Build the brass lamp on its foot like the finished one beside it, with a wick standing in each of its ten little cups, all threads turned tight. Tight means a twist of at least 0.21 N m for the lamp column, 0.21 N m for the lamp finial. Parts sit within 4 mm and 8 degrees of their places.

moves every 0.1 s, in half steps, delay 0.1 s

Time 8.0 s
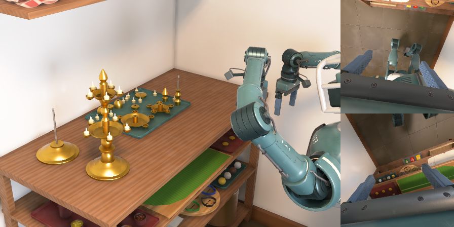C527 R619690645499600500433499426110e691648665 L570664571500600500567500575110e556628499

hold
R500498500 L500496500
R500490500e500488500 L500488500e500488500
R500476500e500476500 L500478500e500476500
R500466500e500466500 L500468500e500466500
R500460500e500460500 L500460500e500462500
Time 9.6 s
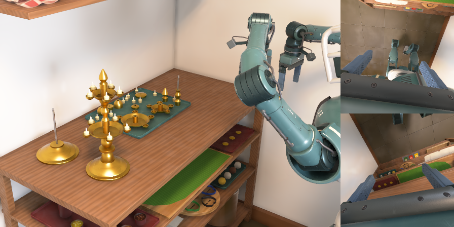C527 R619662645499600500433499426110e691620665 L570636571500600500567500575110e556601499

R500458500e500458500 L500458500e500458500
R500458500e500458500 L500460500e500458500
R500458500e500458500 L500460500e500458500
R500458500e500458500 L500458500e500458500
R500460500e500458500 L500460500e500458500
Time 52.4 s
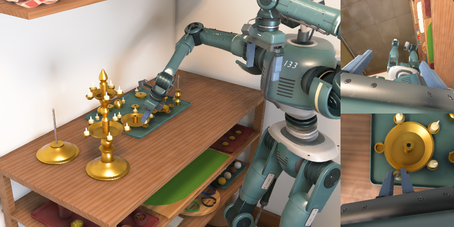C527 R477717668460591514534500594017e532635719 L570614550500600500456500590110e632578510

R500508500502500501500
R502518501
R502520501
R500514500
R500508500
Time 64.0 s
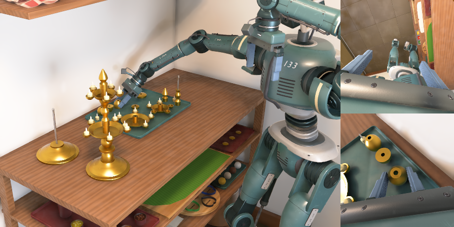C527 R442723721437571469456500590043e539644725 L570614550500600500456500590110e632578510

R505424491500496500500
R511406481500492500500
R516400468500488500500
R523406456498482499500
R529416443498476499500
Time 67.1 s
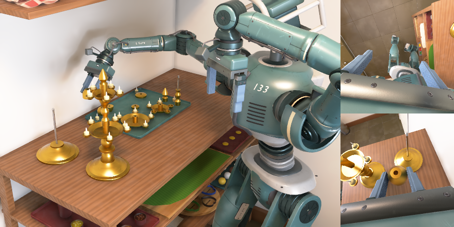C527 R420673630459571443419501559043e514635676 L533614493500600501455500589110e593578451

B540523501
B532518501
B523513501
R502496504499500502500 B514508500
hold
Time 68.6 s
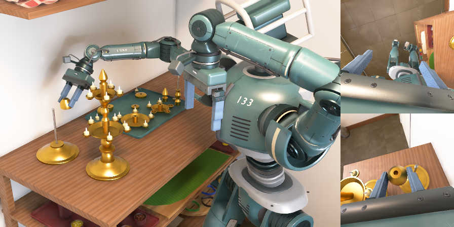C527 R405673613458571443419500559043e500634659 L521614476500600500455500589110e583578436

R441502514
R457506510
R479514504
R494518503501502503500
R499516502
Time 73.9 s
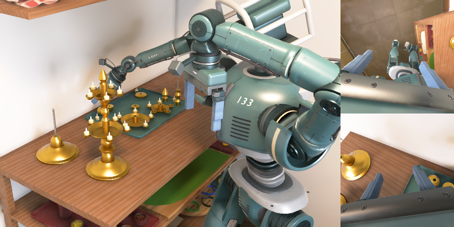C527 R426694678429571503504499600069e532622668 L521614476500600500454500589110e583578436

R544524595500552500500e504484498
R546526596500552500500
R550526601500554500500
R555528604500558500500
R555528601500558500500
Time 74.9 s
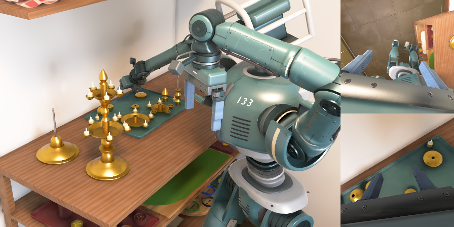C527 R455709732465571561587500550069e530632668 L521614476500600501455500589110e583578436

R557530593501554498500e436532491 Le498500499
R546522575501544498500
R530514552500532500500
R516506528500518500500
R506500510
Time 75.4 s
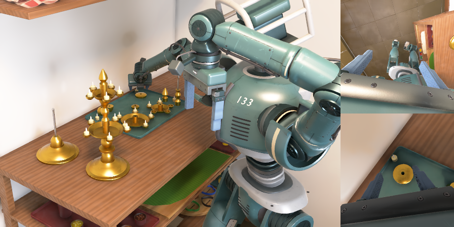C527 R467715751490571570599500513069e517638666 L521614476500600500455500589110e583578436

R501500503500502500500
R500500500
hold
hold
R503510502e470490492
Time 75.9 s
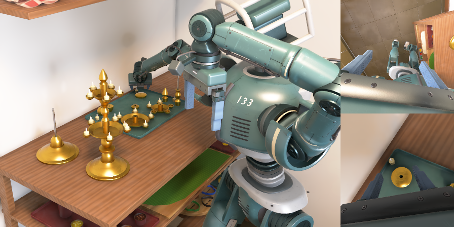C527 R467715753493571570599500510069e515639665 L521614476500600500454500589110e583578436

R508520507e441490482
R503526506501500498500e434504474
R501532503
R501532498
R503526499
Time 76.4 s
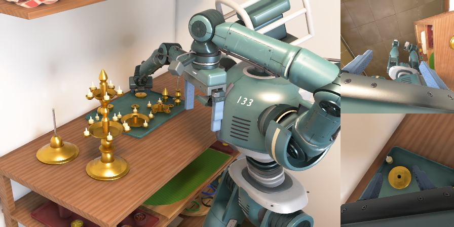C527 R468721754493570571599499511069e501641659 L521614476500600500454500589110e583578436

R502520501
R500514500
R500510500500502500477
hold
R503500499500500500500
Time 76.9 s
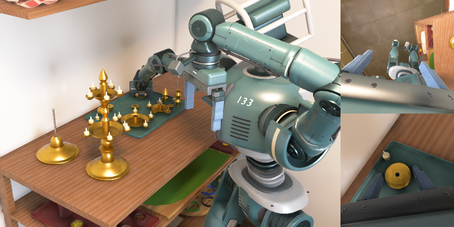C527 R468725754493570571600500510060e499646657 L521614476500600500454500589110e583578436

hold
hold
hold
hold
R500480500
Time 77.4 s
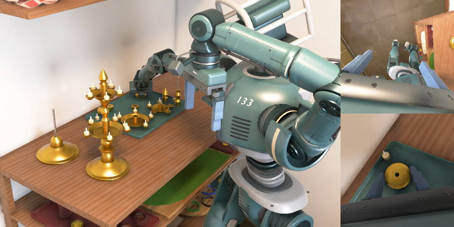C527 R468725753493570571600500510057e499645657 L521614476500600500455500589110e583578436

R500464500
R501454498500498500500
R496450491500494500500
R490446490500492500500e558456524 Le500500500
R485442489502490501500e544460516
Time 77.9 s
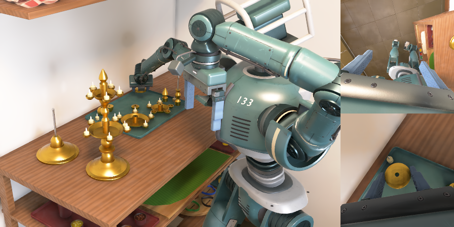C527 R468715752492571570599500512057e509636663 L521614476500600500455500589110e583578436

R476440477500482500500e550456513
R461432456500472500500e562454513
R447432439500462500500
R436440426502454501500
R431450419502450501500
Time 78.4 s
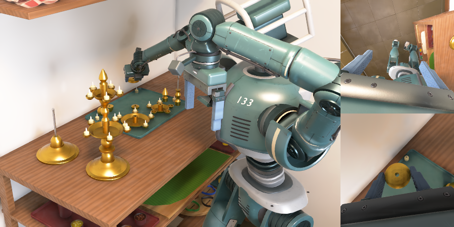C527 R456697739472571565592499540057e526621667 L521614476500600500454500589110e583578436

R429456415499448502500
R432458414497448501500
R433460413498450499500
R434460411500448500500
R436462407499448502500e511500502
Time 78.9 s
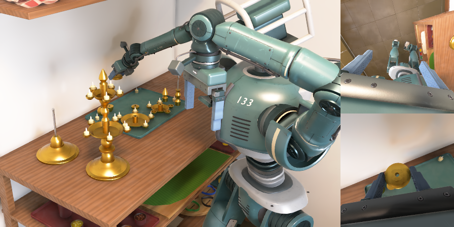C527 R439686718448571547567499574057e531616666 L521614476500600500454500589110e583578436

R442466404499448502500e510508503
R445468399499446502500e504516505
R447472396500446500500e501524505
R448474394500446500500
R454478392500446500500
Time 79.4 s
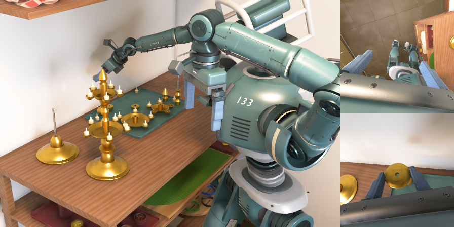C527 R423677689431571514519500598057e532620667 L521614476500600500455500589110e583578436

R459480391499448502500
R465484389499448502500
R468488387500448500500
R471492386500448500500
R476494386500448500500
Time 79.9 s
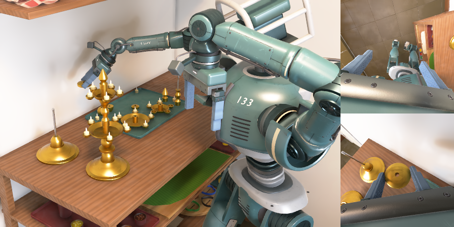C527 R413674659433571480471500596057e525627667 L521614476500600500455500589110e583578436

R478496386499448502500
R480496387499450502500
R481498390500450500500
R481498392500452500500
R485498406499458502500
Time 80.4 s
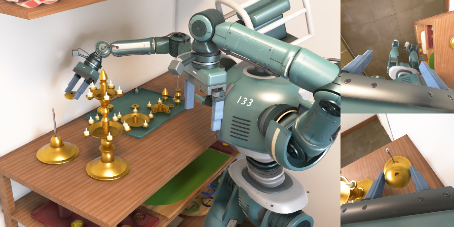C527 R408673631448571453433500575057e513631665 L521614476500600500455500589110e583578436

R491496432499470502500
R495496460500482500500
hold
hold
hold
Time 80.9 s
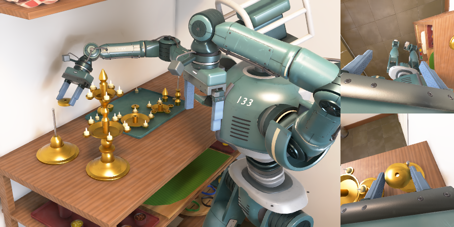C527 R406673618458571444420500560057e503633661 L521614476500600500455500589110e583578436

hold
R481500496499500502500
R461502491
R448504486
R450504487
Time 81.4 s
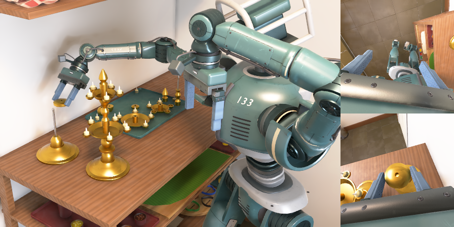C527 R400674617458571443420500560057e499634659 L521614476500600500455500589110e583578436

R466508492
R485514498
R496518500
R500516500
R503510499
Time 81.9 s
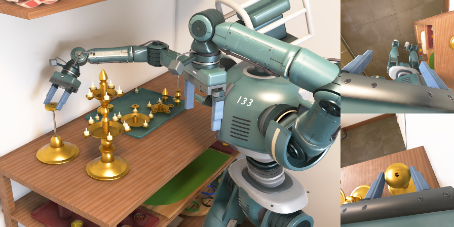C527 R394678615458571443420500560057e492637654 L521614476500600500455500589110e583578436

hold
hold
hold
hold
R500522500
R500548500
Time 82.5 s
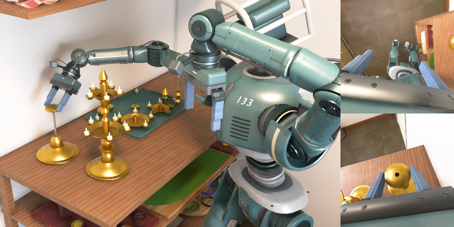C527 R394680615457571443420500560057e492637654 L521614476500600500455500589110e583578436

R500574500
R500586500
R500588500
R500576500e486514488
R501552503e492508491
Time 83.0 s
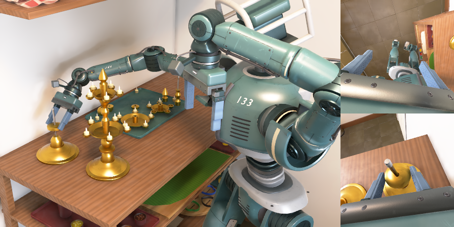C527 R394702615458571443420500560057e489641651 L521614476500600500455500589110e583578436

R500526500e494504494
R502512501
R500504500500500500511
hold
R501500498
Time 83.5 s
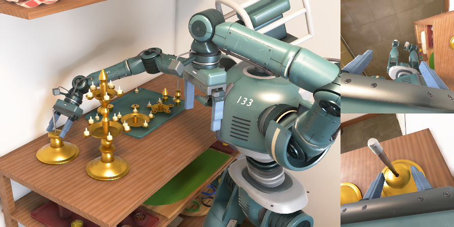C527 R394706615457571444420500560066e488642650 L521614476500600500454500589110e583578436

hold
hold
hold
R513488517
R529476538
R546466561500502500500
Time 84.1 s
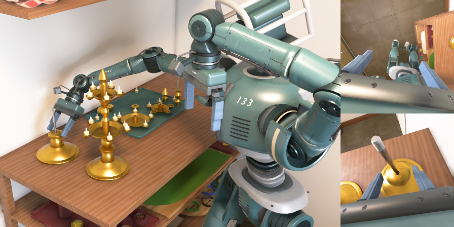C527 R396704618458571444420500560068e489642651 L521614476500600500455500589110e583578436

R558464575500506500484
R565472584501514498500
R567486587503522495500
R568496590503526495500
R567504592505528496500
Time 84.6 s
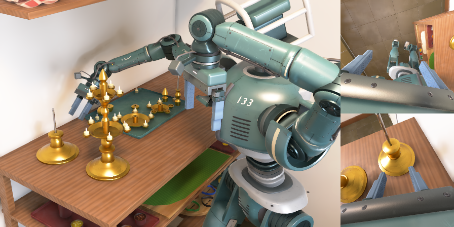C527 R414698642451573452430500572052e511630664 L521614476500600500455500589110e583578436

R559510597506530494500
R550514601504532493500e547480511
R536522606504532493500e528496507
R523528608504530493500
R509534609504530493500
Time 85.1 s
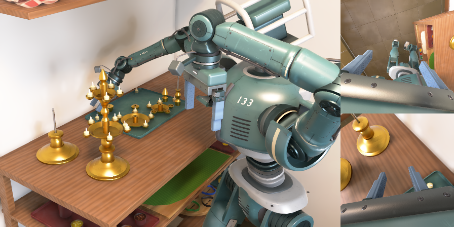C527 R426702669444577471454500589052e521626667 L521614476500600500455500589110e583578436

R499538610504530493500
R493540607502530492500
R492540602502528492500
R492532581503522495500
R494520554502516497500
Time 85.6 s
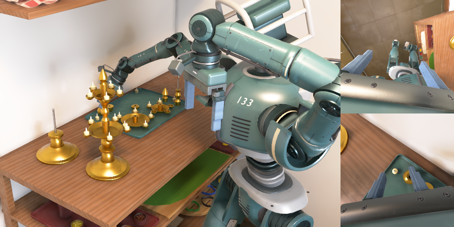C527 R425712697443581487478500597052e510633664 L521614476500600500455500589110e583578436

R496508528
hold
R500502500
hold
R500504500
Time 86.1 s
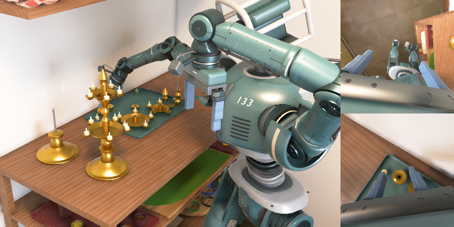C527 R425713700444582489481500598052e507635663 L521614476500600500454500589110e583578436

R501522498
R503542499502500501500
R502544501
R499534502
R500522500
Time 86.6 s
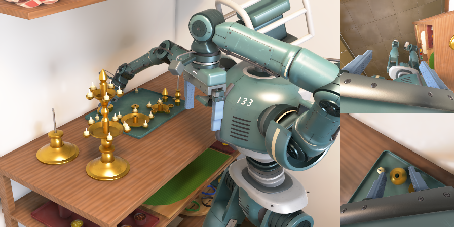C527 R425722700443582489481500598052e502638660 L521614476500600500455500589110e583578436

R501512498500500500477
hold
R500500500
hold
hold
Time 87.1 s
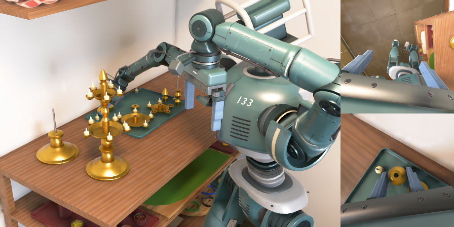C527 R426723700443582489481500598041e501639659 L521614476500600500455500589110e583578436

R498478499
R498454496
R494426490
R488408477500498500500
R475408460500496500500
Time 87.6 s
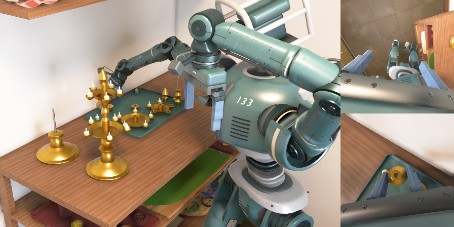C527 R424709697444582489481500598041e510632664 L521614476500600500455500589110e583578436

R461424443500494500500
R452440428500492500500
R448454422500492500500
R447460416499492502500
R449462413499492502500
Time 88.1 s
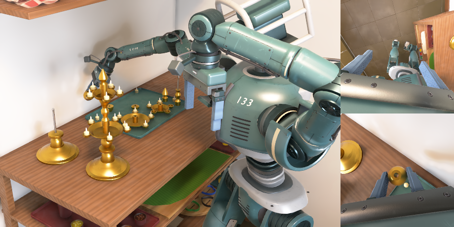C527 R413695681445582486475499597041e511628664 L521614476500600500454500589110e583578436

R456462412500492500500
R463464409500492500500
R471462407499492502500
R480464403499490502500
R489462403500492500500
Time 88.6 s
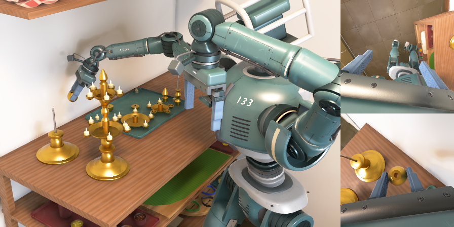C527 R402686656446582482468499595041e507629662 L521614476500600500455500589110e583578436

R495462400500492500500
R500464401500492500500
R504464401498492499500
R508466403498492499500
R506468409499492502500
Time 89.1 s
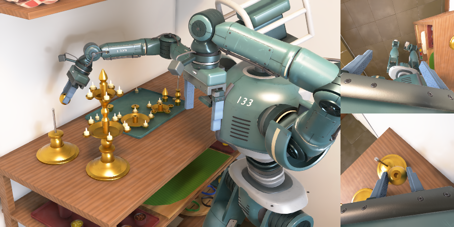C527 R402676627448582478460500592041e502631660 L521614476500600500455500589110e583578436

R504472429499494502500
R503480451500494500500
R502490476
hold
hold
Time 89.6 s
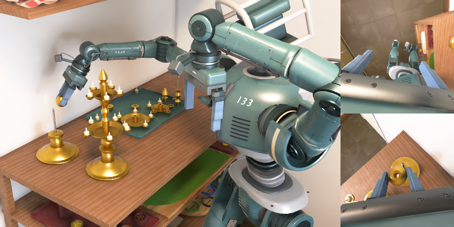C527 R402672615449582475457500590041e499634659 L521614476500600500455500589110e583578436

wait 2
R484500500
R467500502499500502500
R461502500
R465504501
R477508500
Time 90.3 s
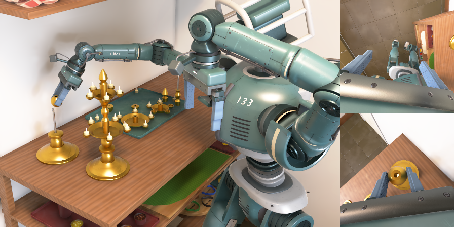C527 R396672615448582475457500590041e493638655 L521614476500600500454500589110e583578436

R490512501
R499516502
R502514501
R503508499
hold
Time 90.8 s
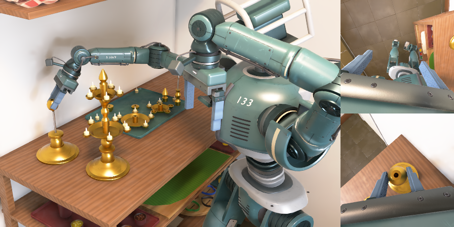C527 R393676616448582475457500590041e492639654 L521614476500600500455500589110e583578436

R500498500
hold
R500500500
R502516501
R502540501
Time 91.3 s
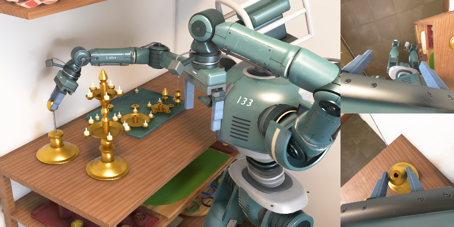C527 R393677616448582475457500590041e492639654 L521614476500600500454500589110e583578436

R500564500
R500576500
R501574498
R503562499
R501540498
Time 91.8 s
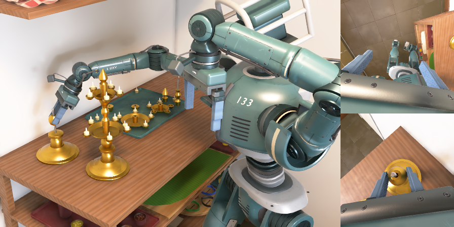C527 R393693616448582475457500590041e492641654 L521614476500600500455500589110e583578436

R500522500
R500508500
R502504501500500500511
hold
hold
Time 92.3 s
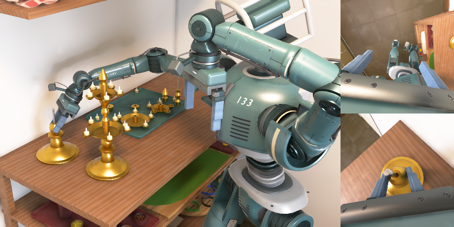C527 R393700615448582475457500590045e492643653 L521614476500600500455500589110e583578436

hold
hold
hold
R520490509
R541478521
R559468539500502500500
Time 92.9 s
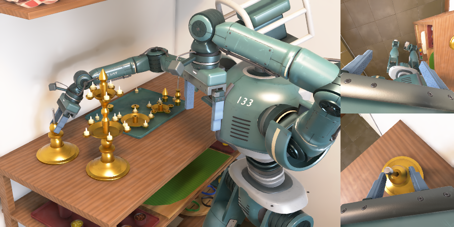C527 R396699617448582475457500590052e496639656 L521614476500600500455500589110e583578436

R570468554499504497496
R561484575500508496500
R546502592500510496500e549458519
R534516601500512496500
R528520604502514497500
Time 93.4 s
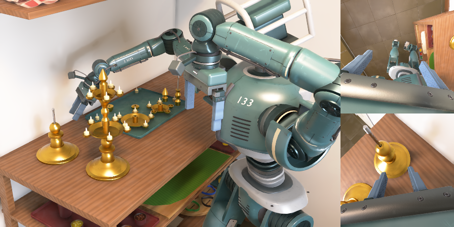C527 R410694633448583478462500592048e508626662 L521614476500600501455500589110e583578436

R527524606503514495500
R528524607501514494500
R532524604501514494500
R538522603503516495500
R545522598502516497500
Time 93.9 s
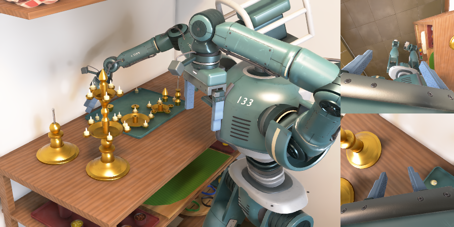C527 R419700662450585486474501597048e514622664 L521614476500600500455500589110e583578436

R551524596500514496500
R556524595501514494500
R559524590501516494500
R567524585500516496500
R571524581500514496500e530510508
